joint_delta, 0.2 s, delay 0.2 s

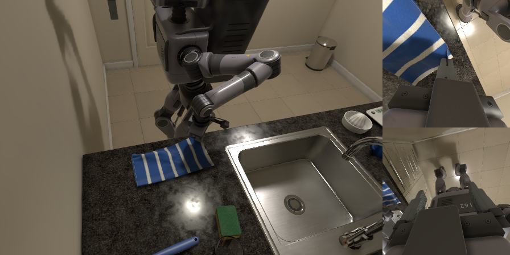R joints 150 -4 -107 57 151 -107 62, 340 22 1275, 0 0 -100, 0 -100 0, 94. L joints 65 144 -78 131 110 -82 -55, 90 494 953, -10 -13 -99, -65 -74 17, 2. Torso joints 350. Camera 346 1049 1677, -24 -63 -74, -96 28 7

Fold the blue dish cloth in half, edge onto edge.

L504504455514470530495498
